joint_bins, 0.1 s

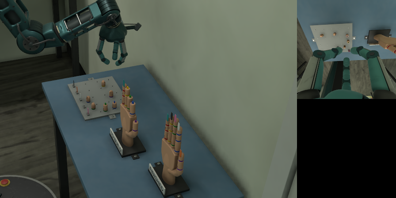R joints -25 21 98 38 -100 122, 438 237 222, 1 0 -100, 10 -100 0, 27, tips 0 -22 152, 19 11 152, -19 11 152. Torso joints 811. Base. Camera 905 -1133 1088, -19 79 -58, 96 27 5

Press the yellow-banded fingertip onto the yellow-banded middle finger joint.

116 126 120 126 139 125 46 128 128 128 128 128 128 128 128 128 128 128 128 128
